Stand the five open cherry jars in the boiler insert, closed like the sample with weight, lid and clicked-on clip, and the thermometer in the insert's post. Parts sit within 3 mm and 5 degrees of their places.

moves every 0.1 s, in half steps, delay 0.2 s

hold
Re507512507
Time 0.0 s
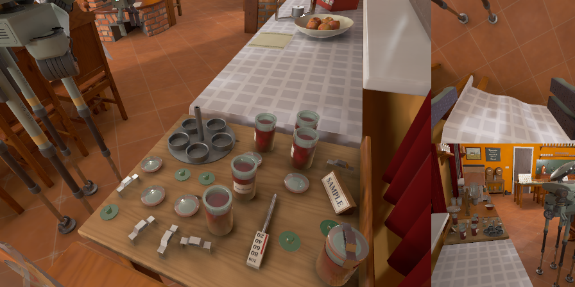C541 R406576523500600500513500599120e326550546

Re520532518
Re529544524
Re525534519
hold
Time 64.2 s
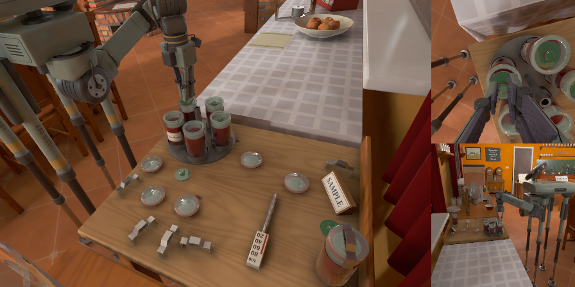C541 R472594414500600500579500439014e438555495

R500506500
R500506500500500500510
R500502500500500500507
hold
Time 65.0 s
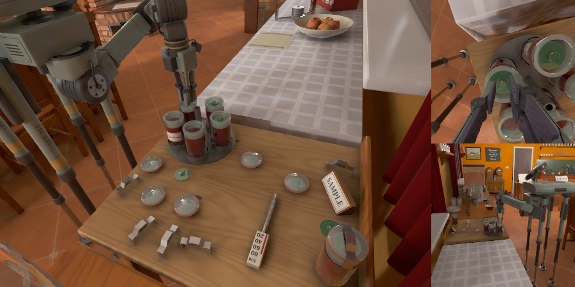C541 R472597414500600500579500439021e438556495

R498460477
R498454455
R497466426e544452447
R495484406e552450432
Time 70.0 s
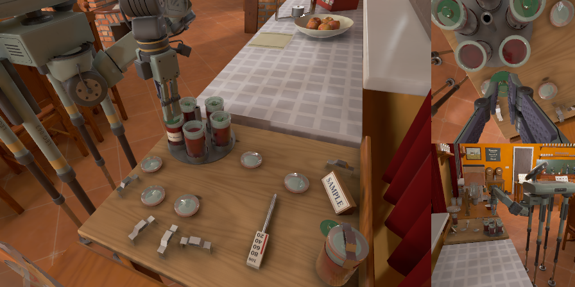C541 R466583383501600499562499421014e463553471

R492530537501514502500e468508537
R497518517
hold
R500500500
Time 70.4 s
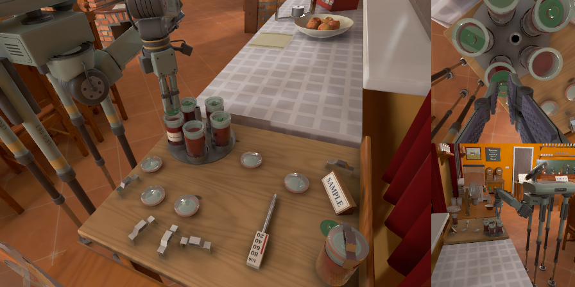C541 R464589395500600500550500413014e455554481

hold
R500502500
R500510500
R497520500
R497524500
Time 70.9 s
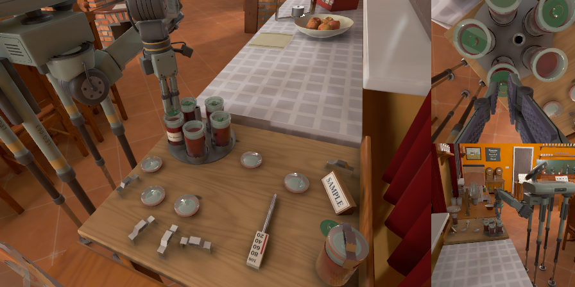C541 R464591395500600500550500413014e455555482

R500522500
R500514500
R500510500
R500506500
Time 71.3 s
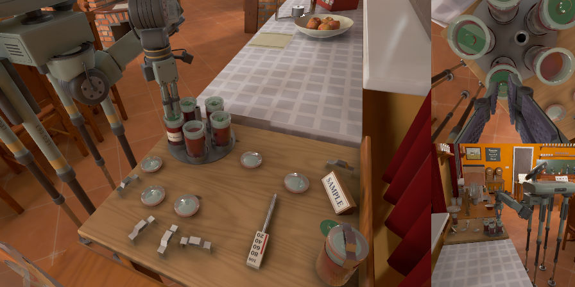C541 R463595395500600500550500413014e456558482

R500504500502500499510
R500502500502500499507
hold
hold
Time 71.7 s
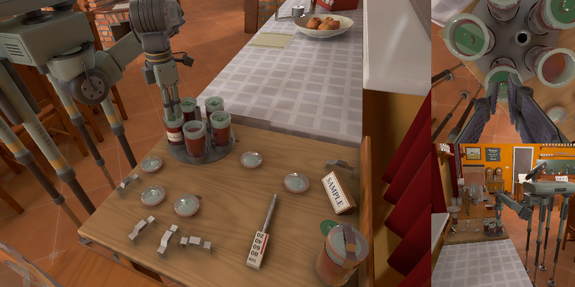C541 R463597395500600500550500413015e456558482

R500498500
R498490497
R493478490500502500540e501484494
R482464474500508500540e510470479
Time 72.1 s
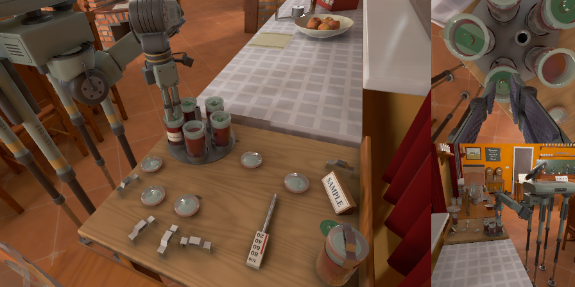C541 R463596395500600500550500413021e456558482

R467458457500512500540e520460459
R454476437500516500540e530460442
R448506429500520500540e536470436
R449536431498520501533e538484436
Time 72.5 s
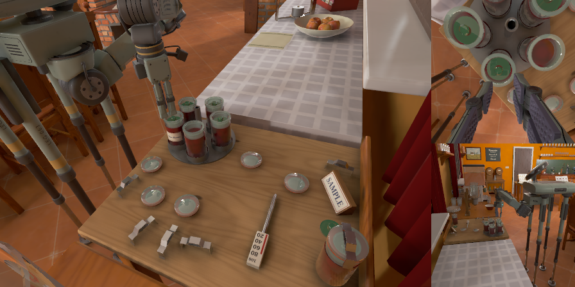C541 R458589388501600500544500410039e460550474

R456560441498516501500e538498442
R467578457498512501500e532512458
R479586473e525522473
R490584490498502501500e518528487
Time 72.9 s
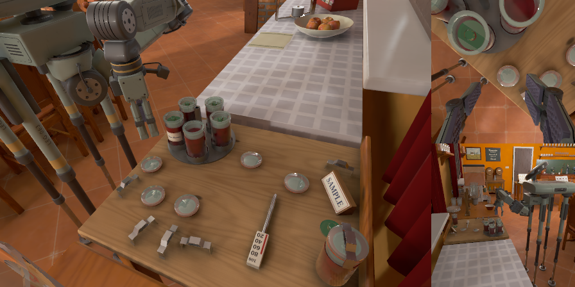C541 R448598374500600501532500405074e468548461

R498576497e513528498
R500556500e508520501
R500532500
R500514500
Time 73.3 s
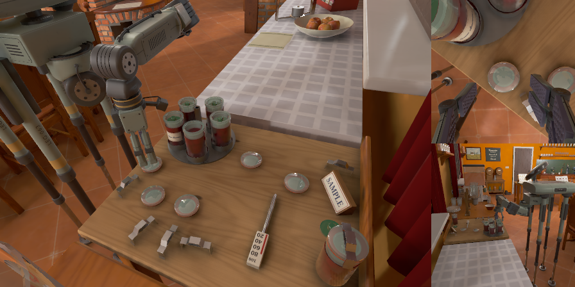C541 R446615372500600500530500405076e471553459

hold
hold
hold
hold
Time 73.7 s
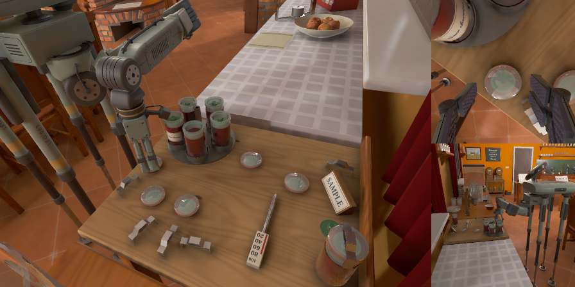C541 R446618372500600500530500405076e471554459

R500510500
R500520500
R500522500
R500518500
R500512500
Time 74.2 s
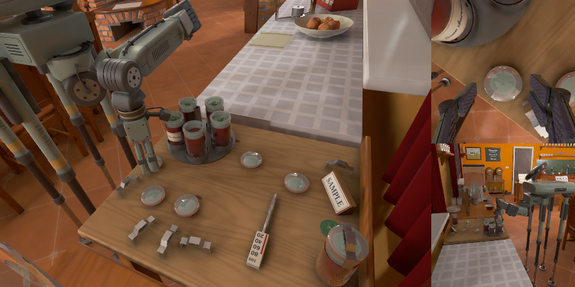C541 R446621372500600500530500405076e472555459

R500508500
R500504500
hold
hold
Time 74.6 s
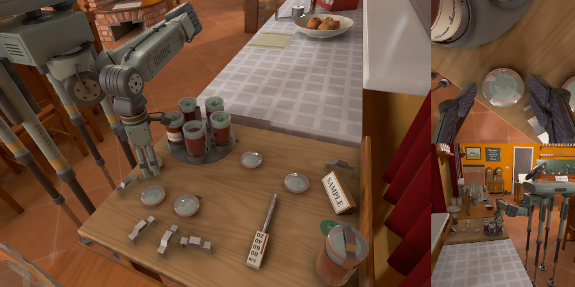C541 R446623372500600500530500405076e472556459

R500500500500500500478
hold
hold
hold
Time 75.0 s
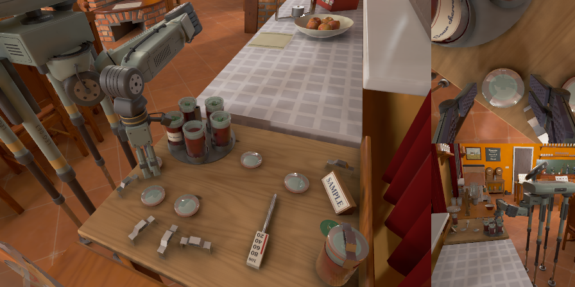C541 R446623372500600500530500405070e472556459

hold
hold
R500494500
R500480500
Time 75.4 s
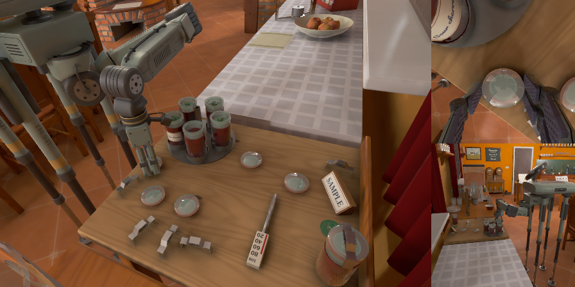C541 R446623372500600500530500405059e472556459

R500456500e491480504
R500428500e486470505
R503412505e481468508
R508404511e479472515
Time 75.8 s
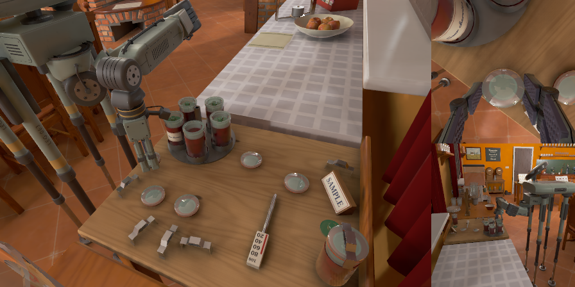C541 R446614372500600500530500405059e471553459

R518404529e473482531
R530414550500498500500e468496549
R544430569502496499500e463510565
R551452584503494500500e461526569
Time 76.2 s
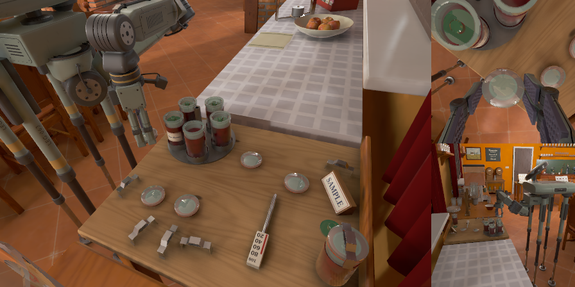C541 R449596377500600499530499405059e467549463

R557470592503494500500e445522578
R560486597500494500500e425510582
R560502597502494499500e413498578
R556518590502494499500e424508563
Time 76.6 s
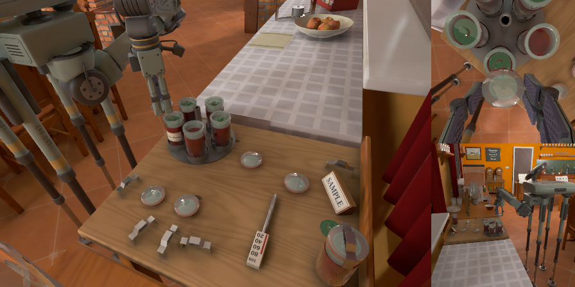C541 R462586397500600499534499406059e453553483

R548524576e434504549
R532524553502498499500e451498532
R518516529502498499500e474498516
R508508511
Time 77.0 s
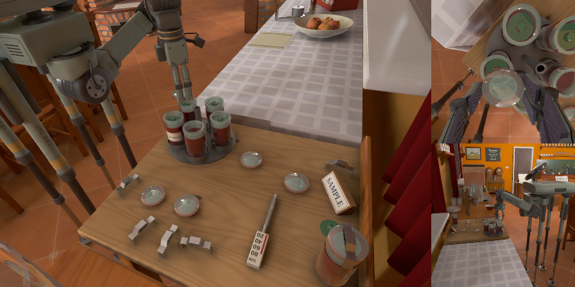C541 R471590413500600500537500407059e439554494

hold
hold
hold
R500510500
R500520500
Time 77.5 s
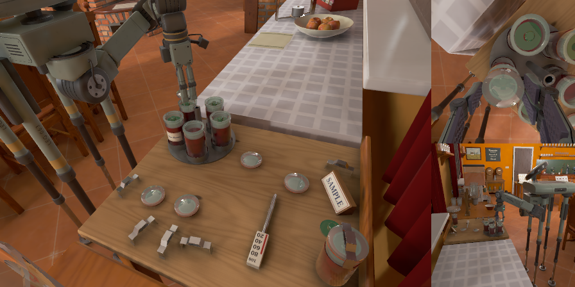C541 R472592414500600500538500407059e438554494

R500524500
R500520500
R500514500
R500508500
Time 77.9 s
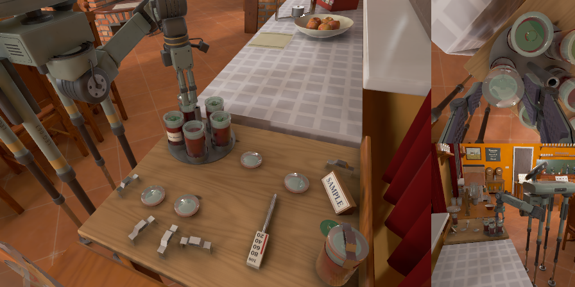C541 R472595414500600500538500407059e438557495

R500506500
R500506500500500500510
R500502500500500500509
hold
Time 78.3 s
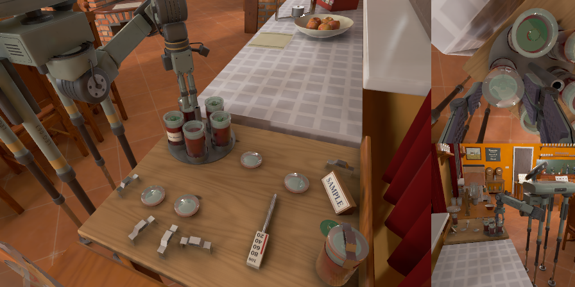C541 R472597414500600500538500407059e438558495

hold
R500498500
R500488500e496488498
R499474498e497482495
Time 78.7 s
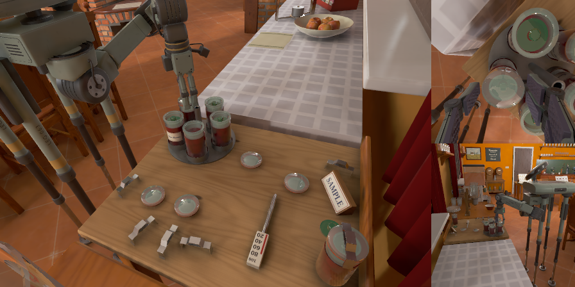C541 R472598414500600500538500407068e438558495

R497456492e502474489
R495446482500500500508e509468481
R489456456e521460468
R482476432e535458456
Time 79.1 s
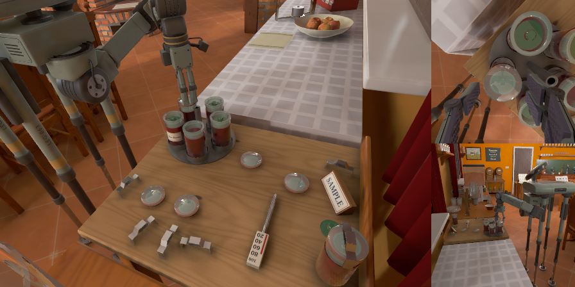C541 R472592414500600500538500407068e438554494

R477490411e545452442
R473498402e562470432
R470504399e578492423
R472512400e585510416
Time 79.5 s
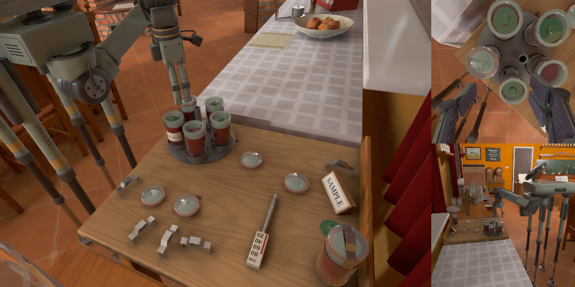C541 R468586398500600501538500407076e449544481

R474528403e576514417
R473544406e574526414
R476560414e564528416
R479568422e549522424
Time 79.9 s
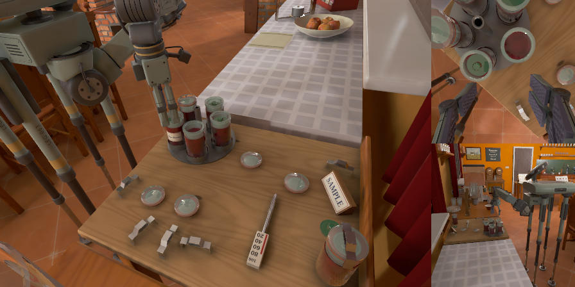C541 R463588379500600501538500407076e462545467

R478572423e551540420
R479570424e548546418
R479570424e534530420
R481566428e523516425
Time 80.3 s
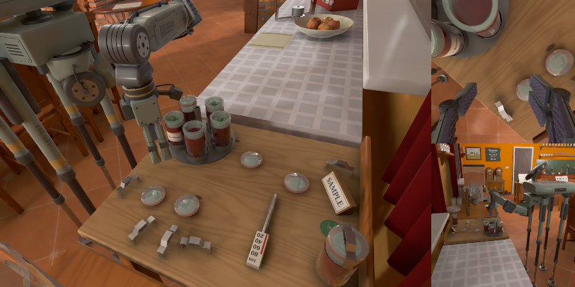C541 R457604359500600501538501407076e477553444

R485552444
R492534464
R496516483
hold
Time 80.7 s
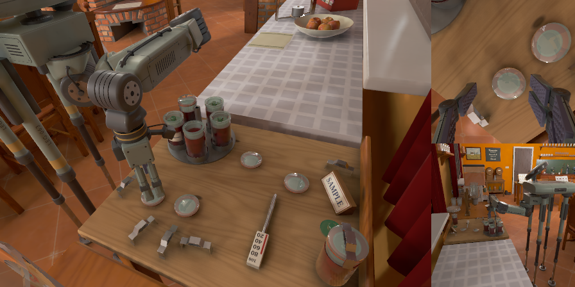C541 R453617345500600501538501407076e481556430

hold
hold
hold
R501500502
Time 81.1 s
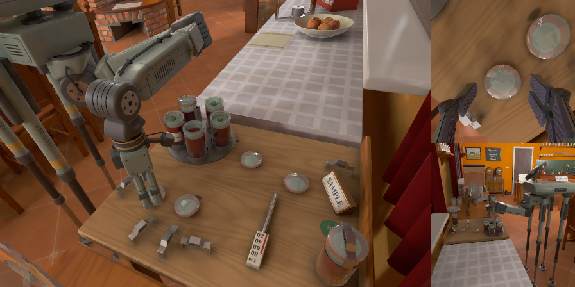C541 R453618344500600500538500407076e481557430

hold
hold
hold
R501512502
R501520502
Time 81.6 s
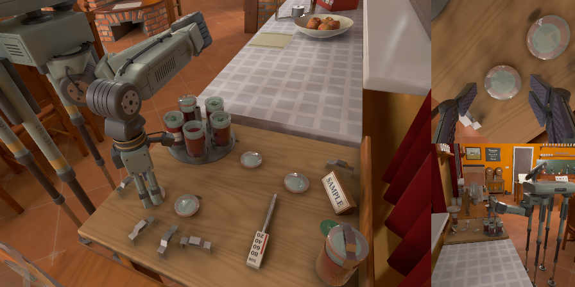C541 R453618344500600500538500407076e481557430

R500522500
R500518500
R500514500
R500510500
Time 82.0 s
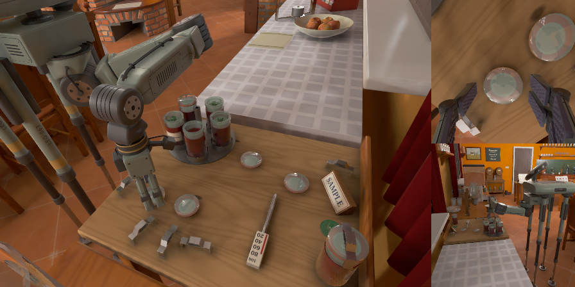C541 R453622344500600500538500407076e481559430

hold
hold
R500500500500500500478
hold
